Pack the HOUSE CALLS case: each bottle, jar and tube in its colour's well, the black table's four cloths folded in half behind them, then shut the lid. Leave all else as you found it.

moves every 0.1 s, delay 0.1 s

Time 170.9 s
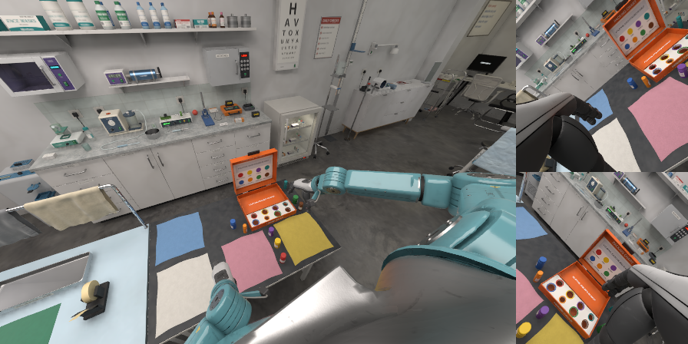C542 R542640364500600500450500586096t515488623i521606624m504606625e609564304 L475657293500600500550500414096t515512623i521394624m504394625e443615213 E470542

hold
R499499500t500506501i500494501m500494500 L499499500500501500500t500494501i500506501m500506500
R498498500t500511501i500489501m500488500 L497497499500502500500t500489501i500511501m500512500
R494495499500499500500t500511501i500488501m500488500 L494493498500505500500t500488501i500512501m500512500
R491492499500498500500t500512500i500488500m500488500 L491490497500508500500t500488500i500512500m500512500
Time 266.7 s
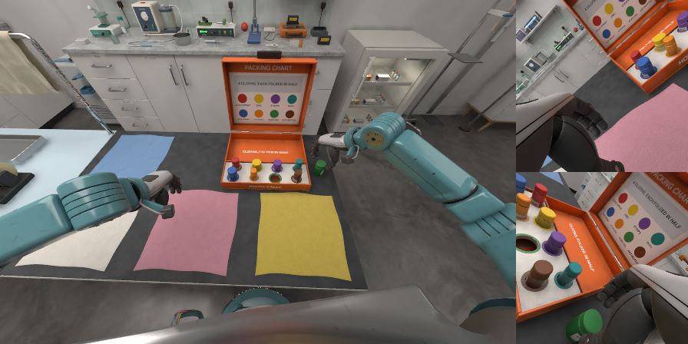C552 R556613351500600500451500587051t515514625i521580626m504580625e612578275 L441605308500600501507501400050t515486624i521421625m504421625e378570250 E492552

R500509500
hold
hold
hold
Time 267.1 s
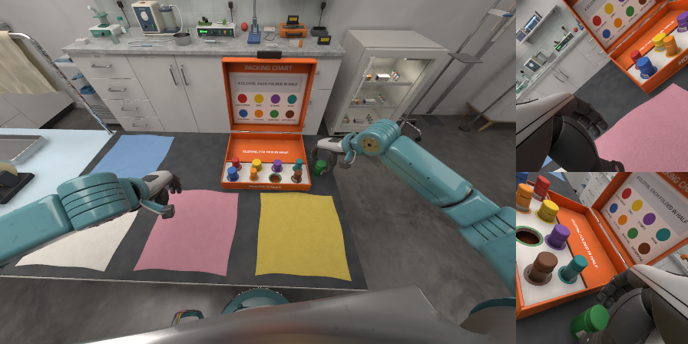C552 R556617351500600500451500587050t515514625i521579626m504580625e611579274 L441605308500600501507501400050t515486624i521421625m504421625e378570250 E492552

Rt500505500i500495500m500495500
hold
Rt500505500i500494500m500495500
Rt500505500i500494500m500495500
Rt500505500i500494500m500495500
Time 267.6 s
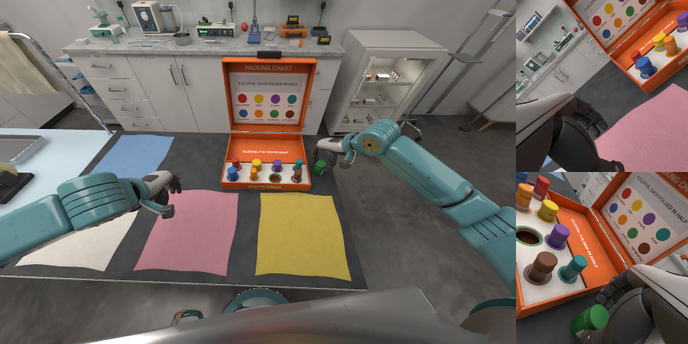C552 R556617351500600500451500587041t515518625i521574626m504575625e611579274 L441605308500600501507501400050t515486624i521421625m504421625e378570250 E492552

Rt500505500i500494500m500495500
Rt500505500i500494500m500495500
Rt500502500i500493500m500495500
Rt500500499i500499499m500495500
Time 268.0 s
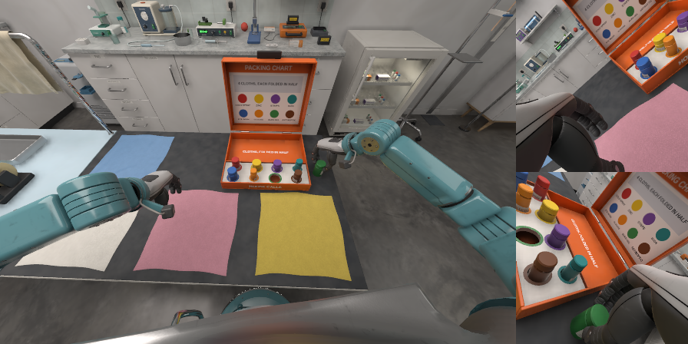C552 R556617351500600500451500587030t516523625i521568626m504569625e611579274 L441605308500600501507501400050t515486624i521421625m504421625e378570250 E492552

Rt500504499i500496499m500499500
Rt500510498i500494498
Rt501515497i499491498m500499499
Rt501513497i499492498m500497498
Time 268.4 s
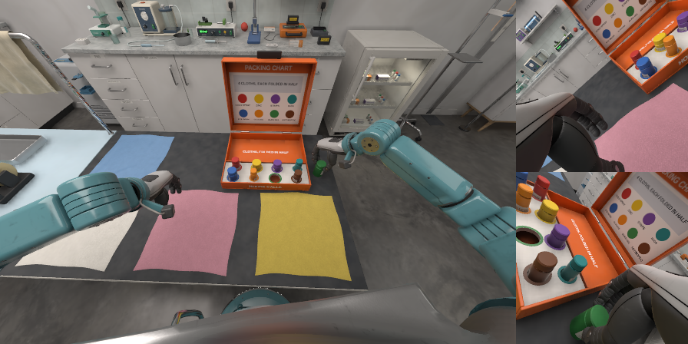C552 R556617351500600500451500587028t515523625i522565626m504567626e611579274 L441605308500600501507501400050t515486624i521421625m504421625e378570250 E492552

Rt501512498
hold
Ri500491498
Rt501513497
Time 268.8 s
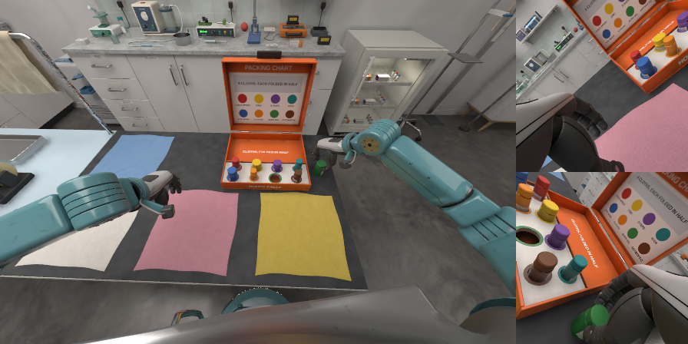C552 R556617351500600500451500587027t515524625i521566626m504567625e611579274 L441605308500600501507501400050t515486624i521421625m504421625e378570250 E492552

R500498500
R500495500
R500488500t502513497i499491497m500496499
R500480500i499490497
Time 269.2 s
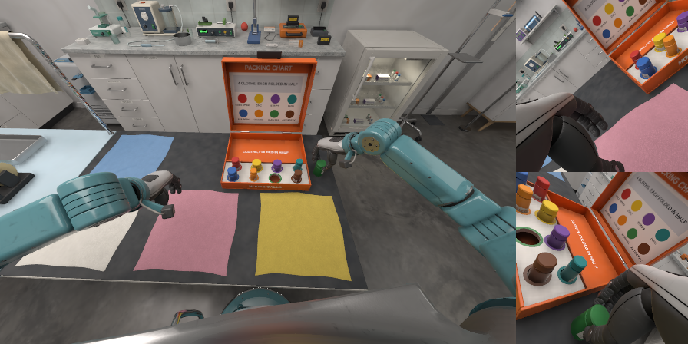C552 R556616351500600500451500587027t515524625i522565626m504567625e612579274 L441605308500600501507501400050t515486624i521421625m504421625e378570250 E492552

R500470500t502514497
R500462500
R498460500500499501500
R496464499500497501500
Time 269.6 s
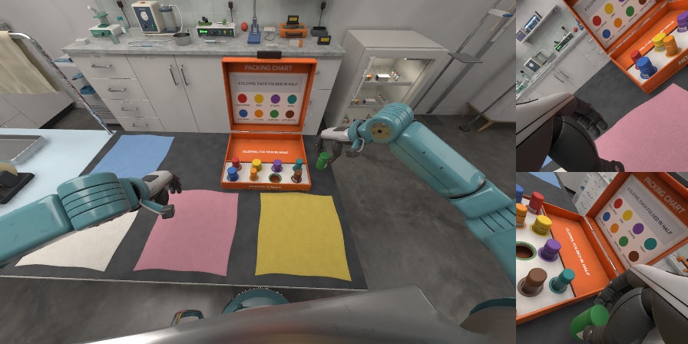C552 R556604351500600500451500587027t515524625i522565626m504567625e613575277 L441605308500600501507501400050t515486624i521421625m504421625e378570250 E492552

R491475497500493500500t502515497
R484487495500489500500i499489497
R479497494500486500500
R478500494500485500500
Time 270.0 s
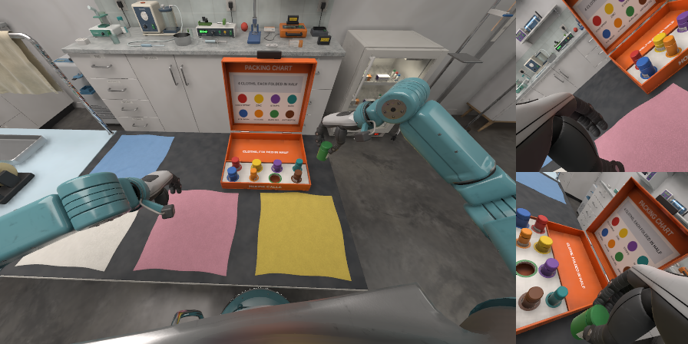C552 R552593350500600500443500582027t515524625i522565626m504567625e611572281 L441605308499600501507501400050t515486624i521421625m504421625e378570250 E492552

R478500493500484500500
R478499493500484500500
R478500494500485500500
R477500494500485500500
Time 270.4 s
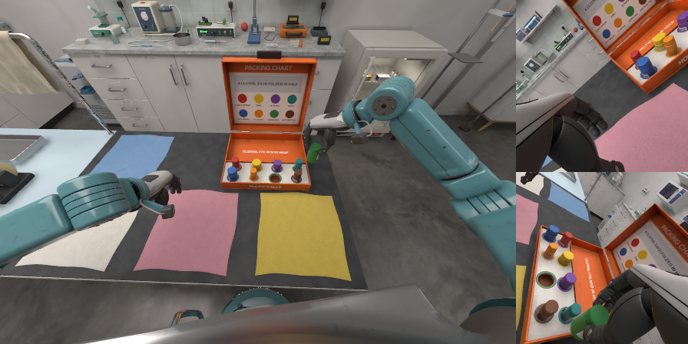C552 R542593347500600500426500567027t515524625i522565626m504567625e607573285 L441605308499600501507501400050t515486624i521421625m504421625e378570250 E492552

R477500494500485500500
R478500493500485501500
R478500493500485501500
R478500493500485500500
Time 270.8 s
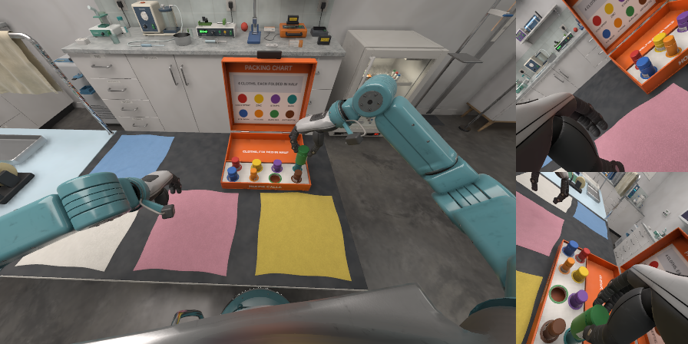C552 R533593344500600500413499549027t515524625i522565626m504567625e602574289 L441605308499600501507501400050t515486624i521421625m504421625e378570250 E492552

R478499494500485500500
R478500494500484500500
R478500494500484500500
R478500493500485500500
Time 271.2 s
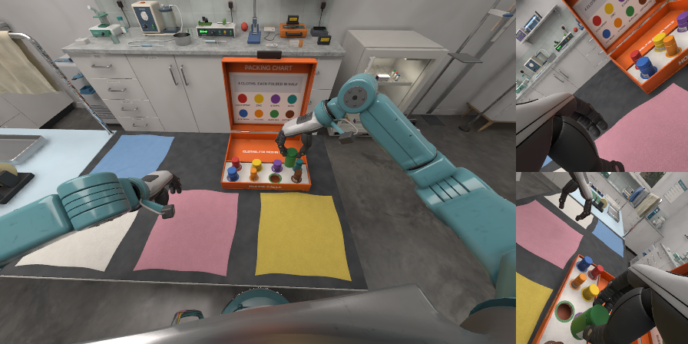C552 R524593341499600501404499528027t515524625i522565626m504567625e595574293 L441605308499600501507501400050t515486624i521421625m504421625e378570250 E492552

R480504494500487500500
R484513495500490500500
R490520497500493500500
R496525499
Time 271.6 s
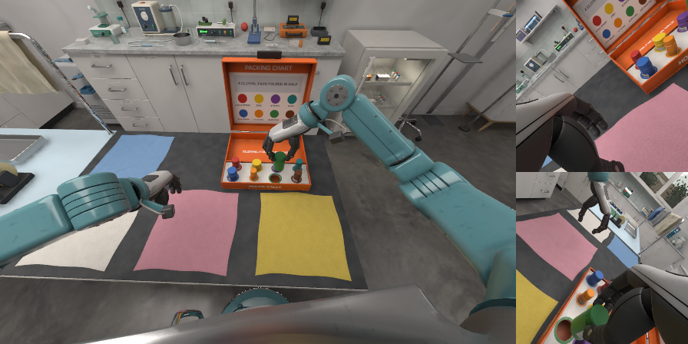C552 R515596339500600500400500509027t515524625i522565626m504567625e589575297 L441605308499600501507501400050t515486624i521421625m504421625e378570250 E492552

R499522500
R500515500
R500509500
hold
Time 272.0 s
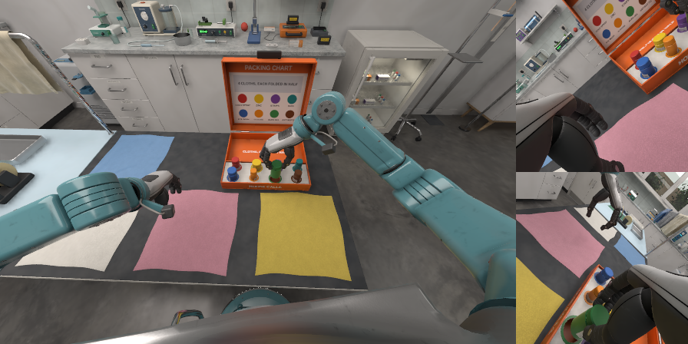C552 R514604339500600500400500506027t515524625i522565626m504567625e588579295 L441605308500600501507501400050t515486624i521421625m504421625e378570250 E492552

hold
hold
R500500500
R501502500499500501500
R501504500
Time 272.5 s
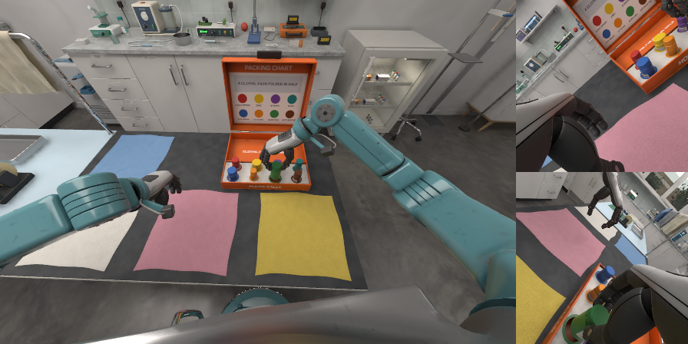C552 R514606339500600500400500506027t515524625i522565626m504567625e588579294 L441605308500600501507501400050t515486624i521421625m504421625e378570250 E492552

R501504500499500501500
R500504499
R500505499
R500506500
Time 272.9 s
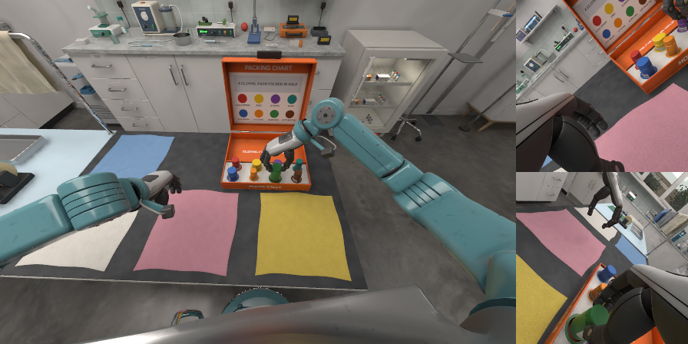C552 R514607338498600499400498506027t515524625i522565626m504567625e588580294 L441605308500600501507501400050t515486624i521421625m504421625e378570250 E492552

R500506500
R500505500
R500505500
R500506500
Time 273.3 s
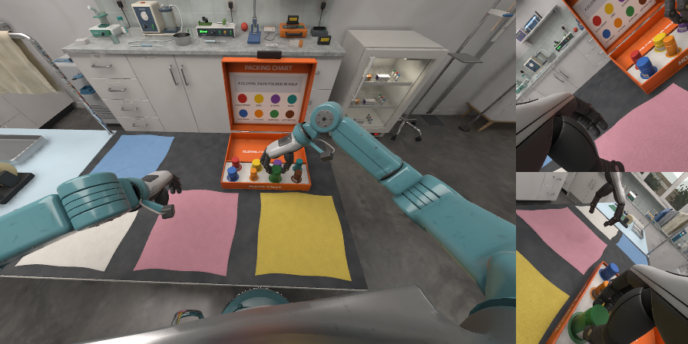C552 R514610339498600499400498507027t515524625i522565626m504567625e588581293 L441605308500600501507501400050t515486624i521421625m504421625e378570250 E492552

R500506500
R500506500
R500505500
R500505500
